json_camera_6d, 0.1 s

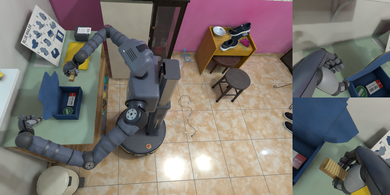R -546 -165 1251, -12 46 88, -99 -3 -12, 31, tips 15 21 124, 21 67 125, 4 66 125, -13 63 122, -28 63 110. L -617 115 958, 15 -28 95, 99 7 -14, 31, tips 15 -24 124, 21 -70 125, 4 -70 125, -12 -71 122, -27 -72 109. Base. Camera 1184, 8 -47 -88
{"right": {"position": [-0.546, -0.165, 1.251], "rotation": [0.023, 0.885, -0.464, -0.993, -0.034, -0.115], "gripper": 0.031, "thumb": [0.015, 0.021, 0.124], "index": [0.021, 0.067, 0.125], "middle": [0.004, 0.066, 0.125], "ring": [-0.013, 0.063, 0.122], "little": [-0.028, 0.063, 0.110]}, "left": {"position": [-0.617, 0.115, 0.958], "rotation": [0.032, -0.957, -0.289, 0.988, 0.074, -0.136], "gripper": 0.031, "thumb": [0.015, -0.024, 0.124], "index": [0.021, -0.070, 0.125], "middle": [0.004, -0.070, 0.125], "ring": [-0.012, -0.071, 0.122], "little": [-0.027, -0.072, 0.109]}, "base": [0.000, 0.000, 0.000]}

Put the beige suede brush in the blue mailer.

{"right": {"position": [-0.546, -0.119, 1.225], "rotation": [0.030, 0.885, -0.464, -0.993, -0.028, -0.117], "gripper": 0.016, "thumb": [0.015, 0.038, 0.120], "index": [0.020, 0.058, 0.122], "middle": [0.004, 0.060, 0.123], "ring": [-0.012, 0.062, 0.121], "little": [-0.028, 0.064, 0.110]}, "left": {"position": [-0.617, 0.115, 0.958], "rotation": [0.032, -0.957, -0.289, 0.988, 0.074, -0.136], "gripper": 0.031, "thumb": [0.015, -0.023, 0.124], "index": [0.021, -0.071, 0.125], "middle": [0.004, -0.070, 0.125], "ring": [-0.012, -0.071, 0.122], "little": [-0.027, -0.072, 0.109]}, "base": [0.000, 0.000, 0.000]}
